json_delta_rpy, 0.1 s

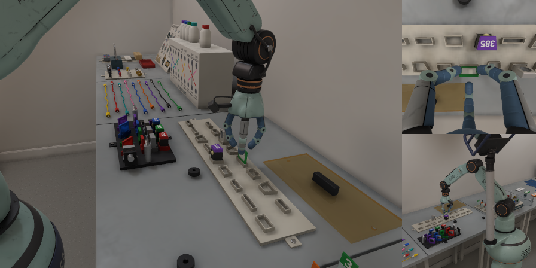R 513 145 64, -1 0 -100, 52 85 -1, 34, tips 0 -25 146, 22 13 147, -22 12 147. Base. Camera 186 -399 393, 32 84 -43, 94 -35 3

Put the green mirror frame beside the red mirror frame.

{"arm": {"position": {"x": -0.1, "y": 0.5, "z": -4.2}, "grip": 0.19, "thumb": {"thumb_x": 0.0, "thumb_y": 2.8, "thumb_z": 1.0}, "index": {"index_x": -2.3, "index_y": -1.2, "index_z": 0.1}, "middle": {"middle_x": 2.4, "middle_y": -0.8, "middle_z": 0.1}}}
